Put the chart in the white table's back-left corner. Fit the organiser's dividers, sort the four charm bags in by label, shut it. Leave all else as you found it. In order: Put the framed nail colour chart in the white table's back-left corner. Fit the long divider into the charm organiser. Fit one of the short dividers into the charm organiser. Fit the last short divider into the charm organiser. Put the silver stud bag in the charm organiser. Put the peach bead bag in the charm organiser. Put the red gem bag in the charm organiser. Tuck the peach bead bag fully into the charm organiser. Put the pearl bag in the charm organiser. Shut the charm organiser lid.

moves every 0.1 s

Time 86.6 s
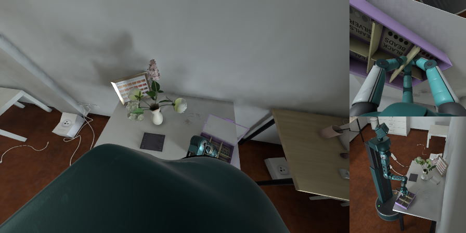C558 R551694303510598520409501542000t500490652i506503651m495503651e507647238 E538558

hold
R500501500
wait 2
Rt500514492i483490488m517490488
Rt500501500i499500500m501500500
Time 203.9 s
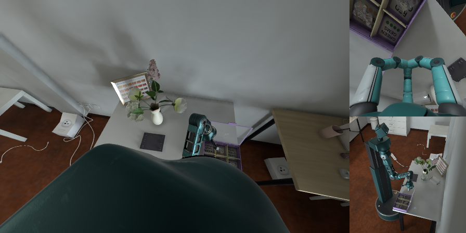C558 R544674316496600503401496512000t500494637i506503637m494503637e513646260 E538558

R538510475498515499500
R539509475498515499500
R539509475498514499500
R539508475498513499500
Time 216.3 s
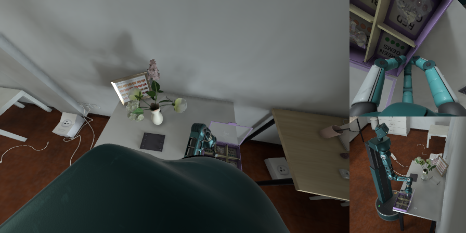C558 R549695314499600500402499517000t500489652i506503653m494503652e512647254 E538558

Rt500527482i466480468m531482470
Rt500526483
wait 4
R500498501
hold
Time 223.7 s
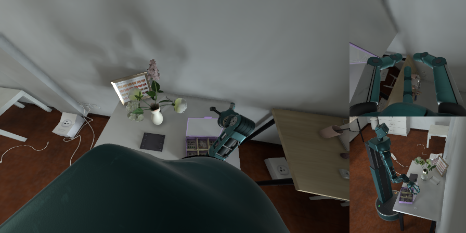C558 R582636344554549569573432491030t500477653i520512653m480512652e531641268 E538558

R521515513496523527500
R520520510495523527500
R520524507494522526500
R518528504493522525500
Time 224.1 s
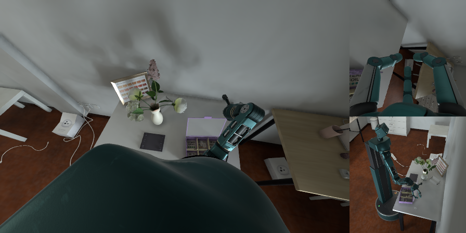C558 R590644349549574546587462467030t500477653i520512653m480512652e541634277 E538558

R517531501492522525500
R515535499492522525500
R514538496492523524500
R511543494492524524500
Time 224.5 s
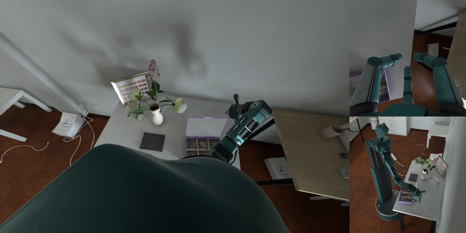C558 R596659348530593522581487443030t500477653i520512653m480512652e549627282 E538558

R508547491492524523500
R501551489492523519500
R496551487493521515500
R493542489495516511500
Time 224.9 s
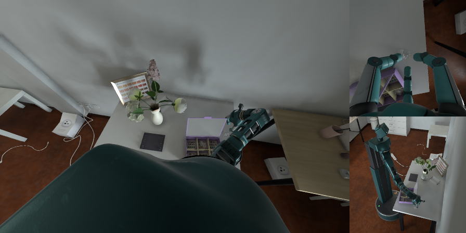C558 R596680343506600504559499419030t500477653i520512653m480512652e554623283 E538558

R495530492496510507500
R497515495498505503500
R499505498
hold
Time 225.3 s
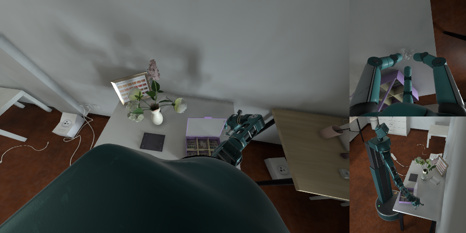C558 R595688341500600500551500414030t500477653i520512653m480512652e554623283 E538558

hold
R499508500
R499517500
R499519500
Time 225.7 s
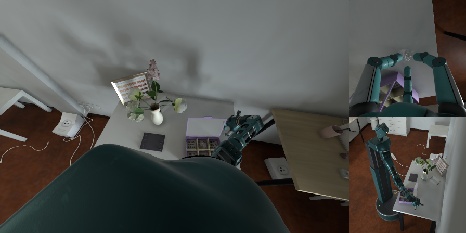C558 R595692341500600500551500414030t500477653i520512653m480512652e555623283 E538558

R500516500
R500514500
R500511500
hold
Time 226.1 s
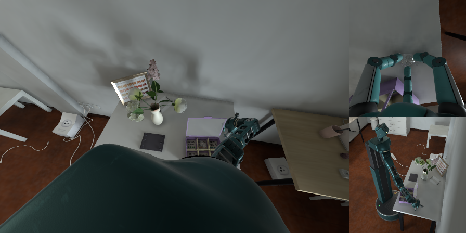C558 R595698341500600500551500414030t500477653i520512653m480512652e556621284 E538558

R500501500
hold
hold
hold
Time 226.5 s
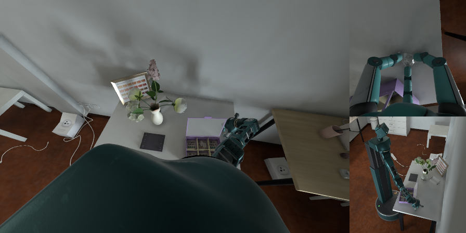C558 R595698341500600500551500414030t500477653i520512653m480512652e556621284 E538558

Rt500504500i496498500m503498500
Rt500510500i491495500m508495500
Rt500511500i490494500m510494500
Rt500504498i494497497m505497498
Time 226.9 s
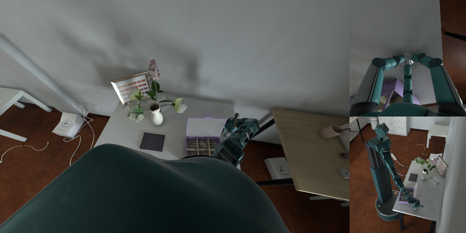C558 R595698341500600500551500414016t500485653i514508653m485508653e556621284 E538558

Rt500505498i492496496m507496497
Rt500505498i492495496m507496497
hold
hold
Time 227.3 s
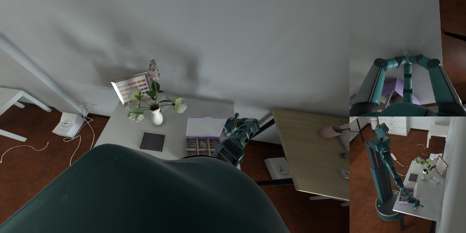C558 R595698341500600500551500414008t500488652i510506652m489506652e556621284 E538558

Ri495497498
hold
R500500500
hold
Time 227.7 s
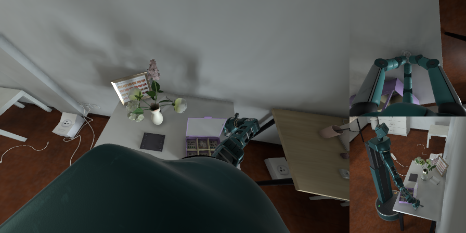C558 R595698341500600500551500414007t500488652i510506652m490506652e556621284 E538558

hold
R500500500
hold
hold
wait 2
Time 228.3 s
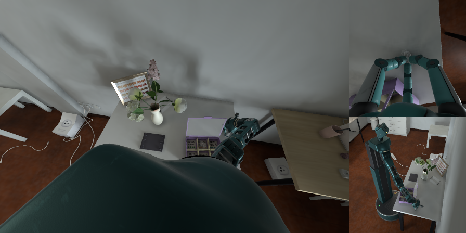C558 R595697341500600500551500414007t500488652i510506652m490506652e556621284 E538558

R500494500t500503499
R500488500
R501481500t500503499
R501476499
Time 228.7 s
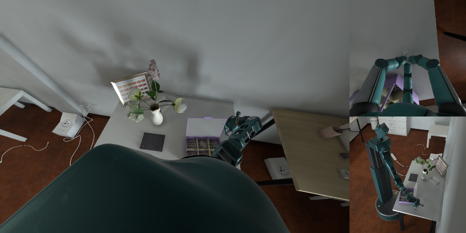C558 R595692341500600500551500414006t500489652i509505652m490506652e555623283 E538558

R502476500
R501481500
R501489500
hold
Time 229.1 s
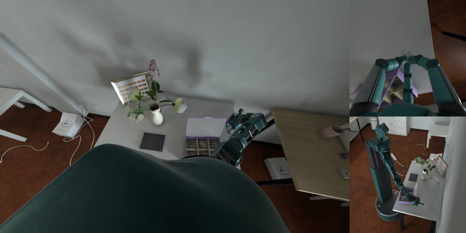C558 R595685340500600500551500414006t500489652i509505652m490506652e554623282 E538558

hold
hold
hold
hold
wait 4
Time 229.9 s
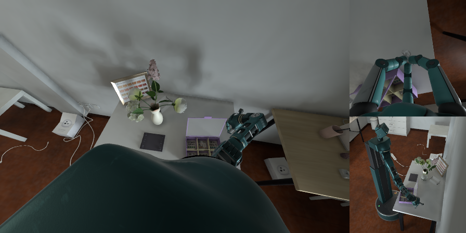C558 R595685341500600500551500414006t500489652i509505652m490506652e554623282 E538558

hold
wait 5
R499497489500503501500
R497493478500507501500
R494490467500510501500
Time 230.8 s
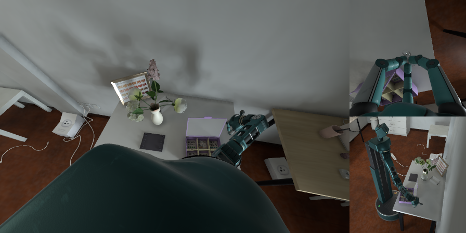C558 R595684336499600500547500412006t500489652i509505652m490506652e552627279 E538558

R490488461500511502500
R485488460501511502500
R480488462501511501500
R475488465500511500500
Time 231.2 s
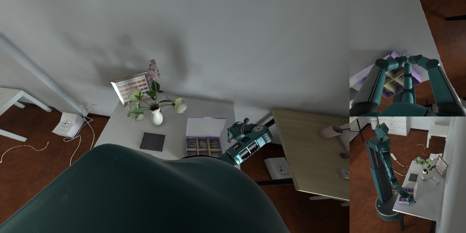C558 R589678321498600502532503405005t500489652i509505652m490506652e543637267 E538558

R471490468499510500500
R469493470498510501500
R468498471498510501500
R469507471498511500500
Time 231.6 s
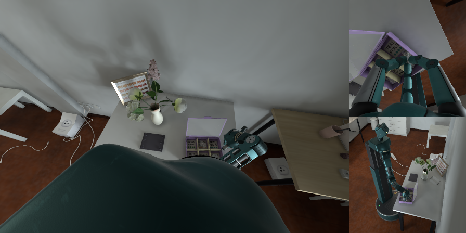C558 R577675307498600501518502402005t500490652i509505652m490506652e530644257 E538558

R473514472499511499500
R480517477499510499500
R487516484499507499500m504498498
R494510492
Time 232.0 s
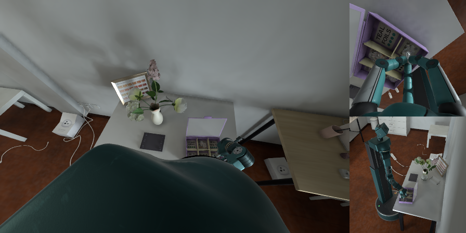C558 R569681298500600501504501400005t500490652i509505652m490506652e516647248 E538558

R499504497499501500500
hold
hold
hold
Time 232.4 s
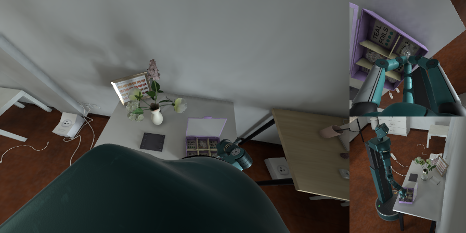C558 R568682297500600500503500400005t500490651i509505652m490506652e515647247 E538558

hold
hold
hold
hold
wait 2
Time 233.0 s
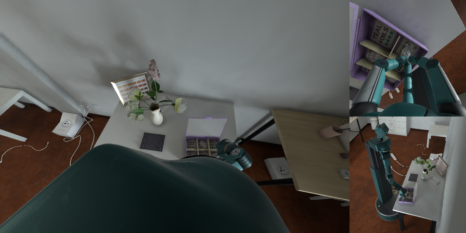C558 R568682297500600500503500400005t500490651i509505652m490506651e515647248 E538558

hold
hold
hold
hold
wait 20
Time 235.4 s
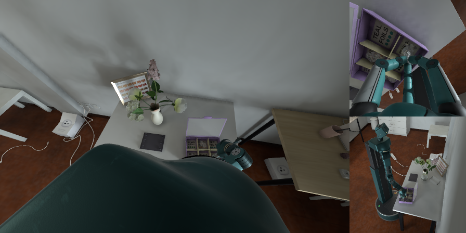C558 R568682297500600500503500400005t500490652i509505652m490506651e515647248 E538558

hold
hold
hold
hold
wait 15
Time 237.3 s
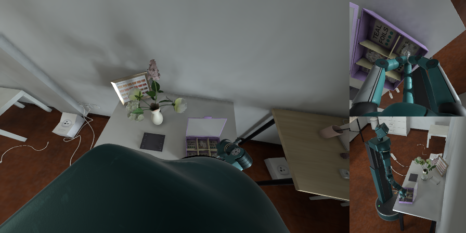C558 R568682297500600500503500400005t500490652i509505652m490506651e515647248 E538558

hold
hold
hold
hold
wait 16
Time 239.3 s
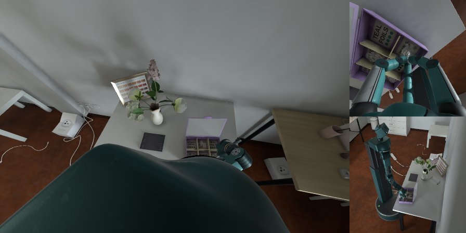C558 R568682297500600500503500400005t500490652i509505652m490506651e515647248 E538558

hold
hold
hold
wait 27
R500507500
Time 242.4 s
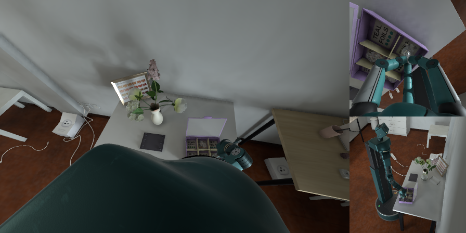C558 R568683297500600500503500400005t500490652i509505652m490506651e515647248 E538558

R500515500
R500520499
R500520499
R500518500
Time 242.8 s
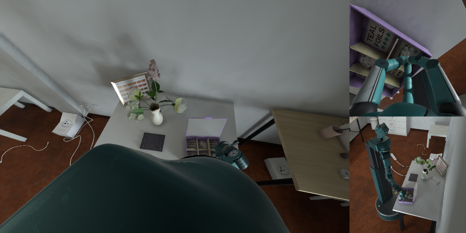C558 R568691296500600500503500400005t500490652i509505652m490506651e514647246 E538558

R500514500
R500508500
hold
hold
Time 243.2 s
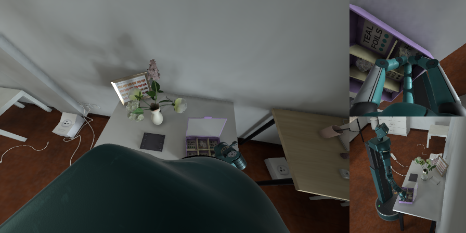C558 R568693296500600500503500400005t500490652i509505652m490506651e513647246 E538558

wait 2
R500499500
Rt500497500i501501499m499501499
R500497500t500490501i508504501m493504501
R500495500t500488501i511506501m490506501
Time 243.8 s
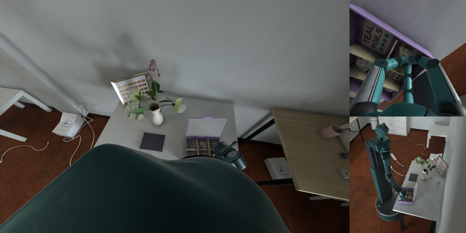C558 R568693296500600500503500400009t500486652i511506651m489506651e513647246 E538558

R500493501
R500491500
R500490500t500498500
R500489500
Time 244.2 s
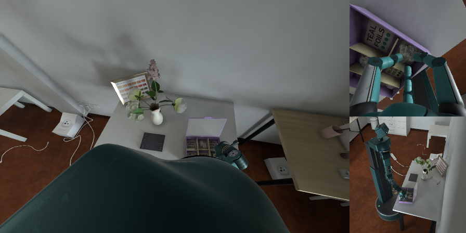C558 R568689296500600500503500400029t500477652i520511652m480511652e513647246 E538558

R500487500
R500485500
R500485500
R500487500
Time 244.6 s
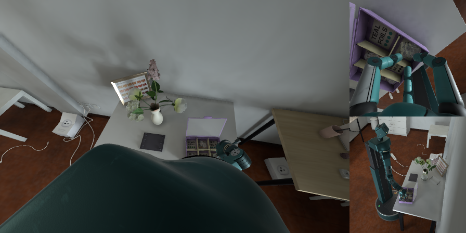C558 R568684296500600500503500400030t500477652i520512652m480511652e515647247 E538558

R500490500
R500493500
hold
hold
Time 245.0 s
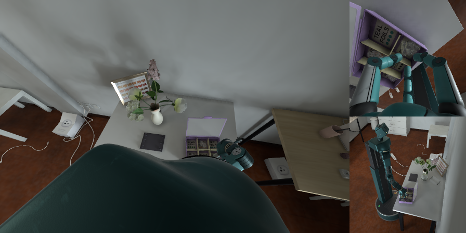C558 R568680296500600500503500400030t500477652i520512652m480511652e516647248 E538558

R500500500
hold
hold
hold
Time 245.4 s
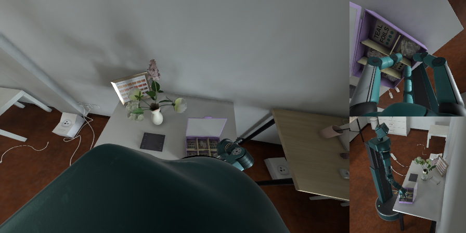C558 R568680296500600500503500400030t500477652i520512652m480511652e516647248 E538558

hold
hold
hold
hold
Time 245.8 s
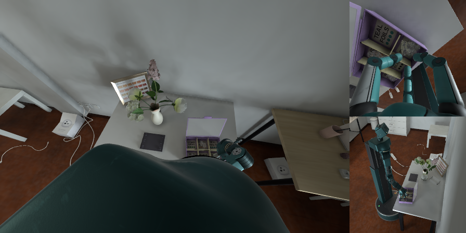C558 R568680296500600500503500400030t500477652i520512652m480511652e516647248 E538558

hold
hold
hold
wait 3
B496500500
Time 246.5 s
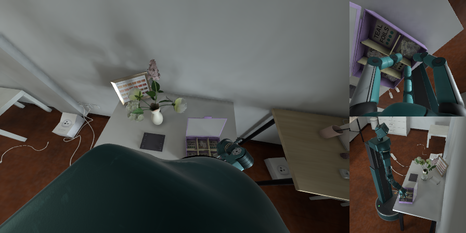C558 R568680296500600500503500400030t500477652i520512652m480511652e516647248 E538558

B484500500
B471500500
B466500500
B475500500
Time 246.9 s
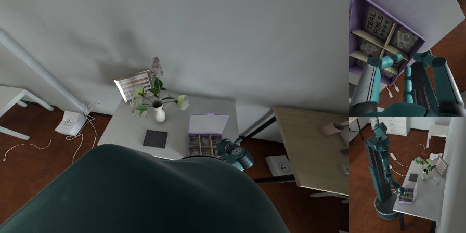C558 R568680296500600499503499400030t500477652i520512652m480511652e516647248 E538558

hold
R503502504500500500500
hold
hold
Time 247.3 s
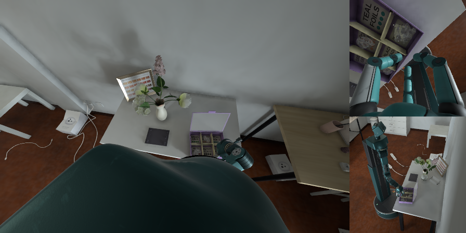C558 R568681296500600500503500400030t500477652i520512652m480511652e515647246 E538558

hold
R498498497
hold
hold
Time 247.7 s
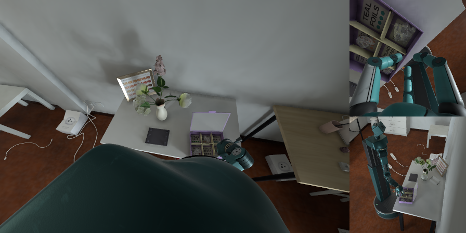C558 R568680297500600500503500400030t500477652i520512652m480511652e516647249 E538558

hold
hold
R498490507501500500500m499500500
R497480518502500501500
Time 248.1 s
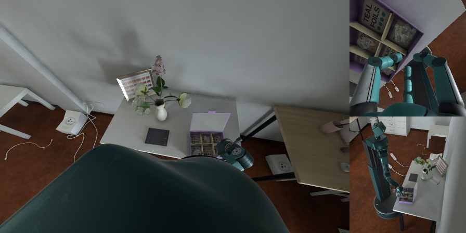C558 R568679298500600501503501400030t500477652i520512652m480512652e517647248 E538558

R496469529502500501500
R496461537502500502500
R494456541503500502500
R493454542503500501500
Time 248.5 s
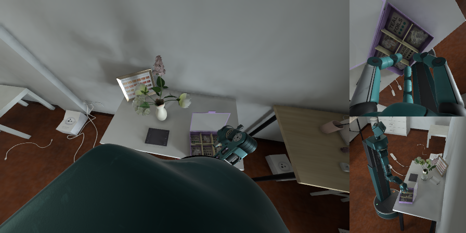C558 R566664312498600504503504400030t500477652i520512652m479512652e526645257 E538558

R492454541503500500500
R492455542503501500500
R491457544503501500500
R490460545502501500500
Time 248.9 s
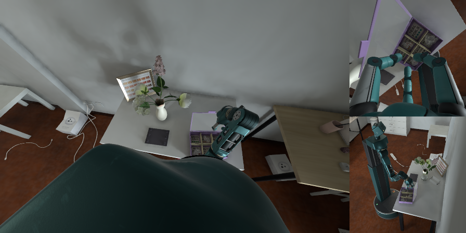C558 R562645330498600508502508400030t500477652i520512652m479512652e535638274 E538558

R489468547499501499500
R488479547497501499500
R488495539495501499500
R491507527495501499500
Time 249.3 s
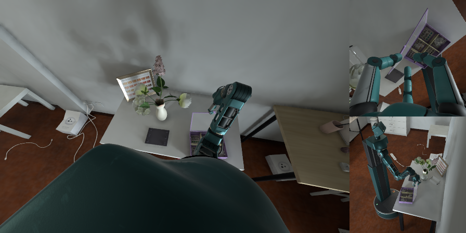C558 R557636348500600503501503400030t500477652i520512652m479512652e536628290 E538558

R496508513496501500500
R499503504499500500500
hold
hold
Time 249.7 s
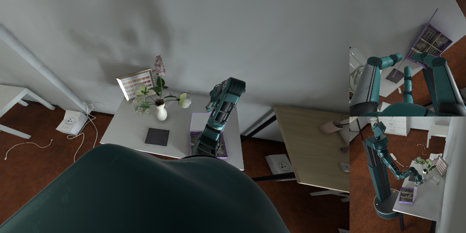C558 R556638352500600500500500400030t500477652i520512652m479512652e534627293 E538558

R501511497
R501522495
R501528491
R500526487502500500500
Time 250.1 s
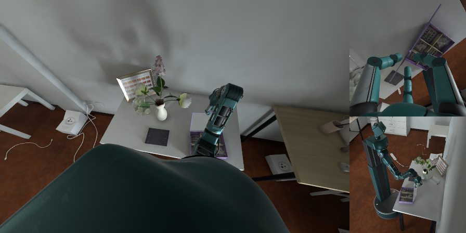C558 R556645349500600500500500400030t500477652i520512652m479512652e533631288 E538558

R500515479505500500500
R500503471508500500500
R500498464510500500500
R499500459511500500500
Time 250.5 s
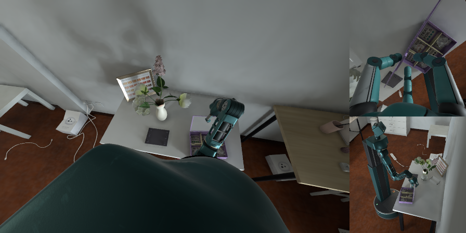C558 R556649339500599511500511401031t500476653i520512652m479512652e530639275 E538558

R499504456512500500500
R500509454513500500500
R500514454513500500500
R499518456513500500500
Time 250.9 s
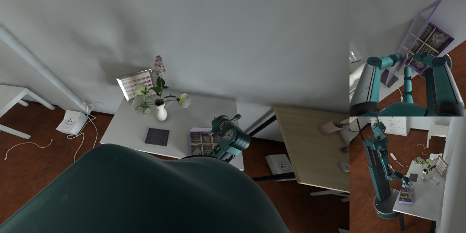C558 R556652320500596529500529404030t500476652i520512652m479512652e520646254 E538558

R499524459513500500500
R499528462513500500500
R499532465513500500500
R500534469513500500500
